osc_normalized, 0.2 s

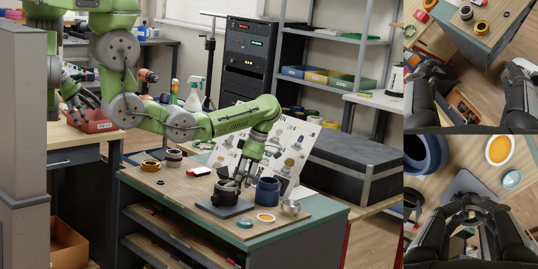R 521 -306 112, -16 14 -98, -72 -69 2, 0, tips 18 -5 147, 18 8 147, -18 16 147, -18 -11 147. L 340 347 201, 52 -37 -77, -76 -62 -22, 126, tips 18 74 147, 18 -74 147, -18 -74 147, -18 74 147. Base. Camera -719 -1423 744, 65 70 -28, 74 -66 8

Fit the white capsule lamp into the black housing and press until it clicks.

[-0.005, 0.017, 0.059, -0.149, -0.108, 0.035, 1.00, 0.000, 0.000, 0.000, 0.000, 0.006, 0.002, 0.000, 0.000, 0.000, 0.000, 0.000, 0.000, 0.001, -0.002, 0.000, 0.000, 0.000, 0.000, -1.00, 0.000, 0.000, 0.000, 0.000, 0.000, 0.000, 0.000, 0.000, 0.000, 0.000, 0.000, 0.000, 0.000, 0.000, 0.000]
